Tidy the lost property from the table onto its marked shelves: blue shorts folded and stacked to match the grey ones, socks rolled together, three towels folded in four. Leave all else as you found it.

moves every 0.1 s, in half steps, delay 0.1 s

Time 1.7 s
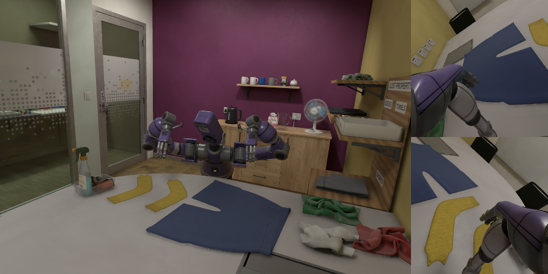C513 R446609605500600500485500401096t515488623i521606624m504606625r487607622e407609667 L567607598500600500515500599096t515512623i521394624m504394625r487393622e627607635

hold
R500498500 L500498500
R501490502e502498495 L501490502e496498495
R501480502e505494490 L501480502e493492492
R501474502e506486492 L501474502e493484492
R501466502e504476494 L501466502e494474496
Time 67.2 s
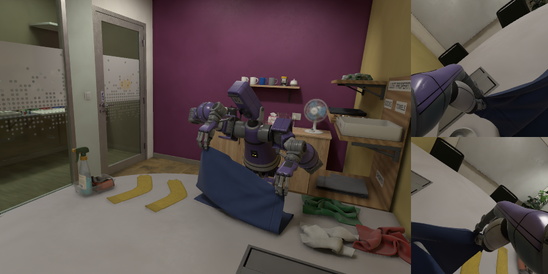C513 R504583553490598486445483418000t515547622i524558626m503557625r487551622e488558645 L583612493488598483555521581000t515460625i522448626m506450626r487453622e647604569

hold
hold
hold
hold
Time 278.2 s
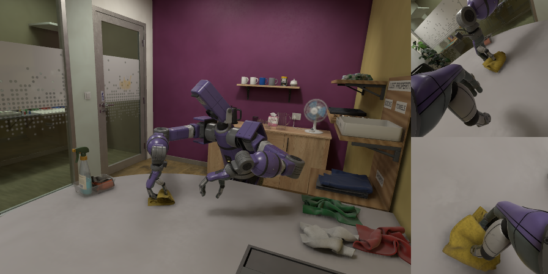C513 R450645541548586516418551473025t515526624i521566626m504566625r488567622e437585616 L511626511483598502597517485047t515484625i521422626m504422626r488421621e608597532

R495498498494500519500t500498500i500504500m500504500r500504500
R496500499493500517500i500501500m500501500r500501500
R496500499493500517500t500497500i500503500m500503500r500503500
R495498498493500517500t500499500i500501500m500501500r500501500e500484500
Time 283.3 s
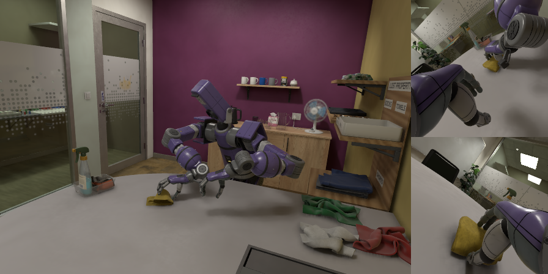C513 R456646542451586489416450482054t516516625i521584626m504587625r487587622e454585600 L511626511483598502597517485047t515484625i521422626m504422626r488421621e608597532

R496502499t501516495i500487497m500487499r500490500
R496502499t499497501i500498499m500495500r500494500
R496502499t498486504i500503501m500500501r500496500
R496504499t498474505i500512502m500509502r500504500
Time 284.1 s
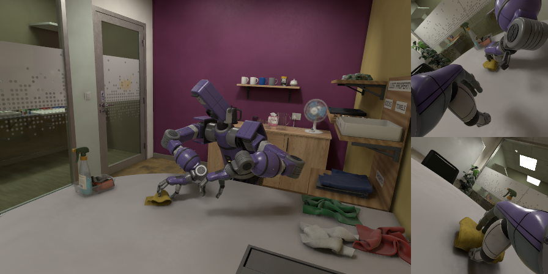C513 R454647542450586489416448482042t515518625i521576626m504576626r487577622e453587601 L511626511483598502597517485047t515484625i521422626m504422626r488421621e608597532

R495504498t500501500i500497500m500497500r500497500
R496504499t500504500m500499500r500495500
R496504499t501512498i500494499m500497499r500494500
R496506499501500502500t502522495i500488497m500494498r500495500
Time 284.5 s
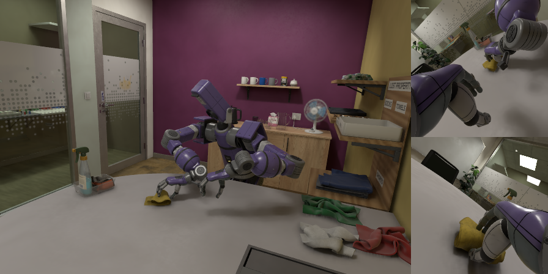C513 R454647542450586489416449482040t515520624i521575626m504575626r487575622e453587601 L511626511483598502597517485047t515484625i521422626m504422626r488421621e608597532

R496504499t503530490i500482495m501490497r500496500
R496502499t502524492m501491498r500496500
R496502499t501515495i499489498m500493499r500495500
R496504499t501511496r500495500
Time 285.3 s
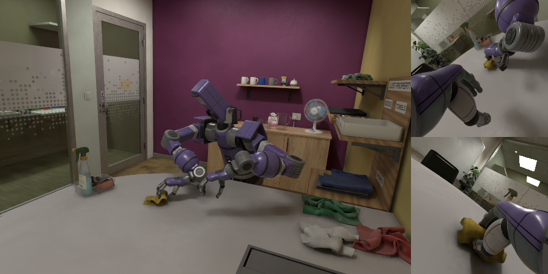C513 R452648541449585489417448482011t517539621i520565624m504566624r487565622e453588601 L511626511483598502597517485047t515484625i521422626m504422626r488421621e608597532

R495504498t501515494i500487496m500494498r501496500
Rt500513495i500488496
Rt500511497i500490498m501495499
Rt500509497m501496499r500497499
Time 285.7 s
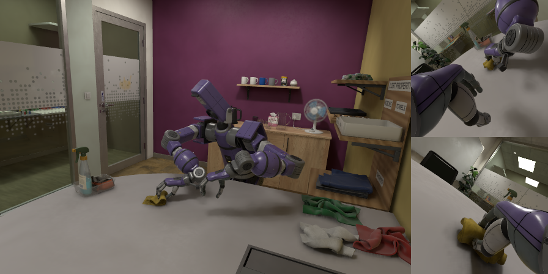C513 R451649541448585489417447482011t517538622i521564625m504564625r488562622e453588601 L511626511483598502597517485047t515484625i521422626m504422626r488421621e608597532

Rt500508498i500491498r500497499
Rt499506498i500492498m500496499r500496499
Rt499503499i499494498m500497499
Rt499501500i499496499m500498500
Rt498500500i500497499
Rt499500500m500499500
hold
Rt499500500
R498502501501500496500t499503499
R496496499502502489500t499505499i499496499m500498500
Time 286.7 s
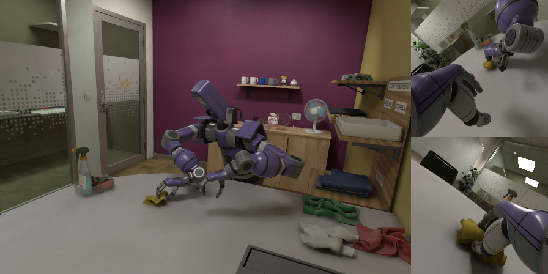C513 R451648541448585489417447482014t517534623i521563625m504564625r487561622e453588601 L511626511483598502597517485047t515484625i521422626m504422626r488421621e608597532

R493488498504504482500t499507498i499494498m500497499
R493484498505504477500t499508498
R491482499505504477500
R491482499503504478500t500508498
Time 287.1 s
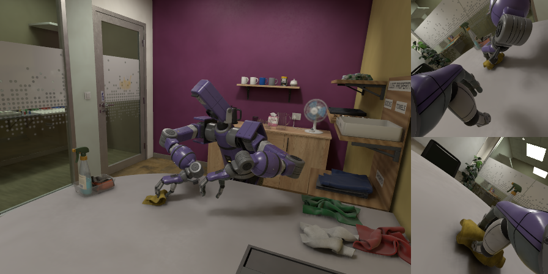C513 R450646541460591492410459483013t516535623i520562625m504563625r487560622e449586603 L511626511483598502597517485047t515484625i521422626m504422626r488421621e608597532

R491482499503506478500
R491486499504504475500t500507498i500495499
R489490500505504473500e481486517
R487490498505504471500t500506498
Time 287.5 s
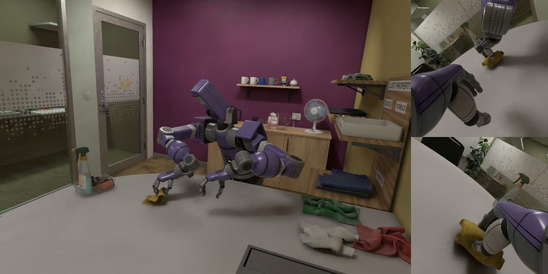C513 R449643541476597496404476485012t516535623i521562625m504563625r488560622e445584607 L511626511483598502597517485047t515484625i521422626m504422626r488421621e608597532

R489490498504504469500i500496499
R487492500504506469500t500505499m500499500r500498500
R487494500505506471500
R487494500503504471500t499505499i500497499
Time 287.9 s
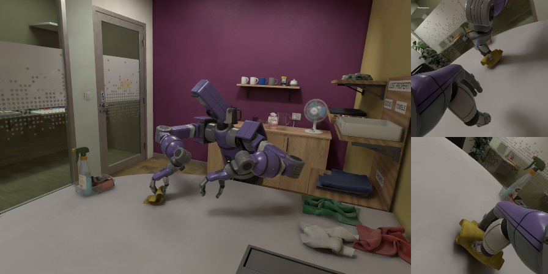C513 R447641541498600499401498489013t516534624i521562625m504562625r487559622e441582611 L511626511483598502597517485047t515484625i521422626m504422626r488421621e608597532

R487492500503504471500t499504499
R487492500505504471500t499503499i500498500
R487494500504504469500t499502499
R489498500502504470500
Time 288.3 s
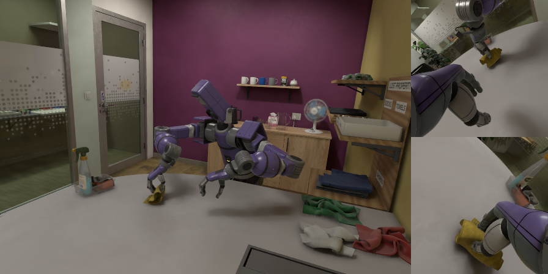C513 R445640541520598502402520492014t516533624i521563625m504562625r487559622e438583614 L511626511483598502597517485047t515484625i521422626m504422626r488421621e608597532

R489500500501504472500t499502499
R487502500502504470500t499502500i500499500
R487502500502504470500
R489502500500504470500
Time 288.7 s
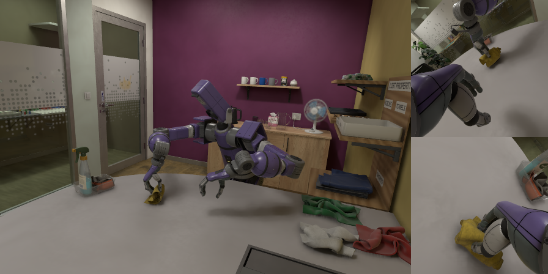C513 R444640541542591502409542495015t515532624i521562626m504562625r487559622e436585617 L511626511483598502597517485047t515484625i521422626m504422626r488421621e608597532

R489502500500504470500r500498500
R490502501502504470500
R490504501503502471500
R489504500501502472500
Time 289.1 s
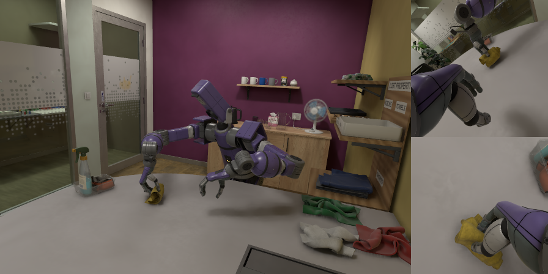C513 R442640541561579501421561498015t515532625i521562626m504562625r487558622e436588617 L511626511483598502597517485047t515484625i521422626m504422626r488421621e608597532

R491502499501504474500
R496502499501502485500
hold
Rt500502499
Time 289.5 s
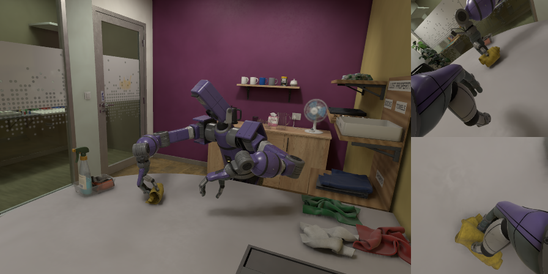C513 R441640541572569501431572500015t515532625i521562626m504562625r487557622e438591616 L511626511483598502597517485047t515484625i521422626m504422626r488421621e608597532

hold
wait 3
R496502501499504498500
R492504503501508496500
R490506501501510496500
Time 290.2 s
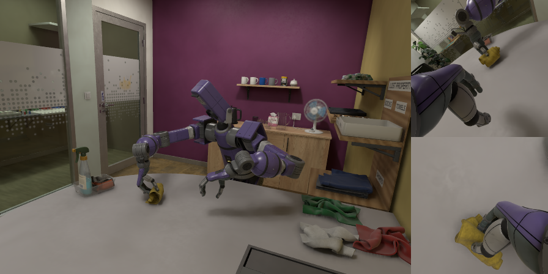C513 R441640541573569499431573501016t515531624i521562626m504562625r487557622e437591616 L511626511483598502597517485047t515484625i521422626m504422626r488421621e608597532

R490506501501510496500
R490508501e499498503
R490510501
R489510500
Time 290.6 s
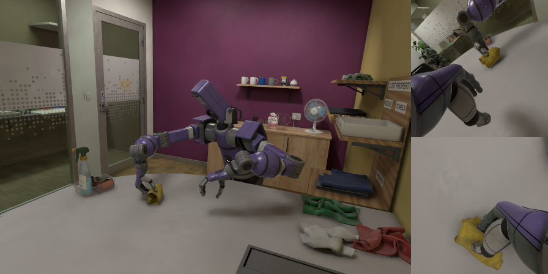C513 R438641541574567495433574505016t515531624i521562626m504562625r487557622e437591617 L511626511483598502597517485047t515484625i521422626m504422626r488421621e608597532

R489510500
R489510500
R490508501
R492504501501500508500t500501500i500499500m500501501r500501499
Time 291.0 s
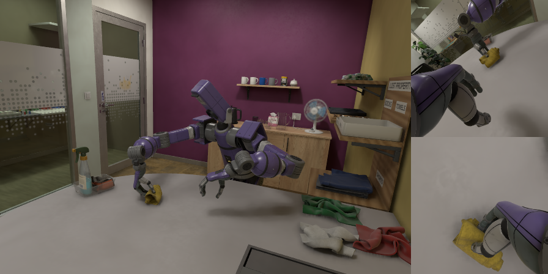C513 R436644541574567495433574504015t515531624i521562626m504562625r487557622e438592616 L511626511483598502597517485047t515484625i521422626m504422626r488421621e608597532

R494500500499500515500t500499500i500501500m500502501r500505499
R496498499500500519500t500497500i500503499m500503500r500508500
R494500500500500519500i500502500m500502500
R496500499500500519500t500496500i500504500m500504500r500506500
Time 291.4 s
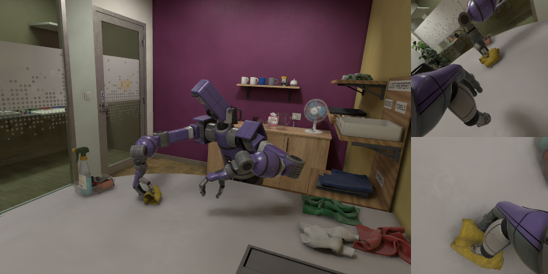C513 R435644542567575496426567505020t515529624i521564625m504564625r487563622e437591617 L511626511483598502597517485047t515484625i521422626m504422626r488421621e608597532

R496498501500500519500m500502500
R496498501502500518500t500495500i500504500m500504500r500504500
R494500500502500518500t500497500i500502500m500502500r500502500
R496500499500500519500t500495500i500503500m500504500r500503500
